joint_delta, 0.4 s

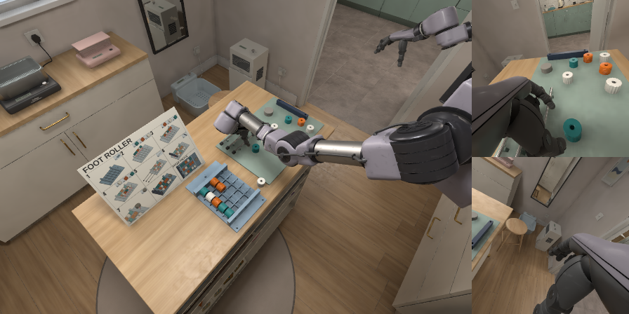R joints -30 114 127 40 -34 81, 487 -386 1201, 0 0 -100, 100 0 0, 96, tips 15 -12 123, 26 105 124, 5 106 125, -16 106 122, -40 102 103. L joints 42 10 41 47 -78 -51, 588 242 927, -29 -23 -93, -71 70 5, 33, tips 15 -14 124, 23 -79 126, 5 -44 74, -11 -40 66, -27 -38 59. Torso joints 781. Base. Camera -32 679 1837, 50 -29 -81, -50 -86 0

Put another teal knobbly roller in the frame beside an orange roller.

R500500500500500500500 L466486508493524489501t500500500i500500500m500500500r500500500l500500500 B500500500
